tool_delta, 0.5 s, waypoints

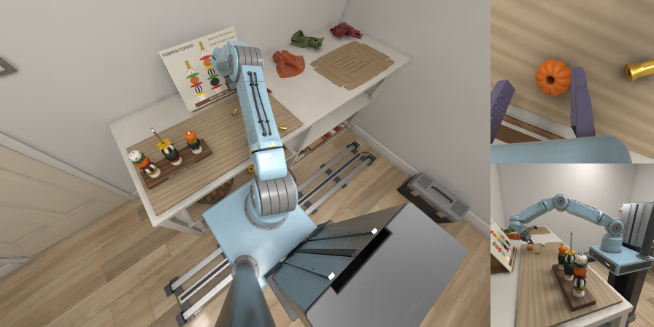R -22 619 744, 49 84 -23, -41 -1 -91, 63. Camera 702, 0 89 46, 100 0 0

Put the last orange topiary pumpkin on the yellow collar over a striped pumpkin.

R471496542
